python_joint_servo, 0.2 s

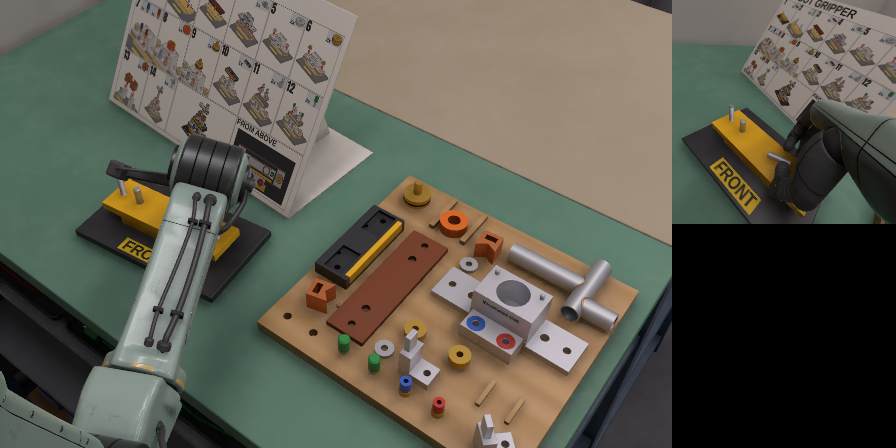R joints -10 11 93 16 -66 4, 635 185 51, -5 31 -95, 99 17 1, 9, tips 22 36 129, 23 76 131, 8 52 89, -14 48 80. Torso joints 778. Base. Camera 15 -265 819, 64 25 -73, 36 -93 -1
arm.servo_j([-0.167, 0.190, 1.616, 0.278, -1.146, 0.072])
arm.gripper.move(0.009)
arm.move_thumb(0.022, 0.036, 0.129)
arm.move_index(0.023, 0.076, 0.131)
arm.move_middle(0.008, 0.052, 0.089)
arm.move_ring(-0.014, 0.048, 0.080)
torso.move(0.778)
base.move(0.000, 0.000, 0.000)

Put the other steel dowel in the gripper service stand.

arm.servo_j([-0.169, 0.186, 1.594, 0.284, -1.118, 0.062])
arm.move_thumb(0.022, 0.037, 0.129)
arm.move_index(0.023, 0.076, 0.130)
